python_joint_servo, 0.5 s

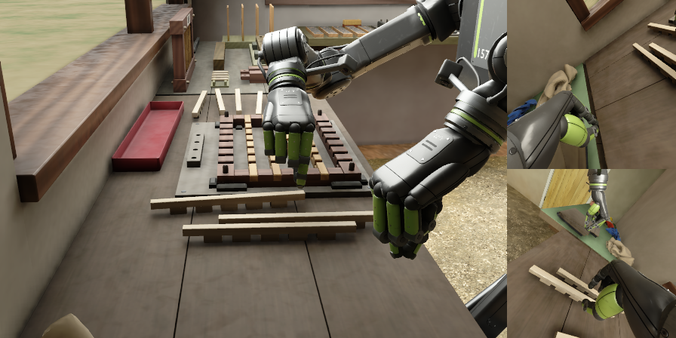R joints 59 15 -57 90 73 -65 -19, 479 90 67, 3 19 -98, 19 96 19, 11, tips 15 28 124, 15 65 126, 6 43 74, -10 40 66, -22 39 59. L joints 98 84 -102 121 64 -58 46, 444 358 85, -1 -1 -100, -100 -1 1, 0, tips 14 -38 123, 19 -49 125, 6 -44 68, -10 -41 60, -21 -40 55. Torso joints 372. Base. Camera 706 836 378, -19 -91 -36, -98 20 -1
right.servo_j([1.024, 0.257, -0.991, 1.566, 1.272, -1.138, -0.337])
right.gripper.move(0.011)
right.move_thumb(0.015, 0.028, 0.124)
right.move_index(0.015, 0.065, 0.126)
right.move_middle(0.006, 0.043, 0.074)
right.move_ring(-0.010, 0.040, 0.066)
right.move_little(-0.022, 0.039, 0.059)
left.servo_j([1.718, 1.460, -1.784, 2.108, 1.118, -1.016, 0.795])
left.gripper.move(0.000)
left.move_thumb(0.014, -0.038, 0.123)
left.move_index(0.019, -0.049, 0.125)
left.move_middle(0.006, -0.044, 0.068)
left.move_ring(-0.010, -0.041, 0.060)
left.move_little(-0.021, -0.040, 0.055)
torso.move(0.372)
base.move(0.000, 0.000, 0.000)

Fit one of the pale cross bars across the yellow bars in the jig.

right.servo_j([0.989, 0.214, -1.016, 1.507, 1.258, -1.090, -0.398])
right.move_index(0.015, 0.066, 0.126)
right.move_middle(0.006, 0.044, 0.074)
right.move_ring(-0.010, 0.041, 0.066)
right.move_little(-0.021, 0.039, 0.059)
left.move_thumb(0.015, -0.042, 0.122)
left.move_index(0.019, -0.052, 0.125)
